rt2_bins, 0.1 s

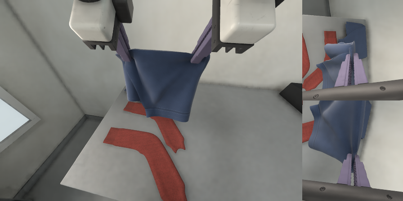R 453 -90 340, 64 2 -76, 77 -2 64, 7. L 453 110 337, 64 3 -77, 77 -1 64, 7. Base. Head 6 43. Camera 152 8 441, 73 7 -68, 10 -100 0

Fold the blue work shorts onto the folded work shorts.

0 132 131 127 129 128 127 241 133 131 127 128 128 127 246 128 128 128 128 128
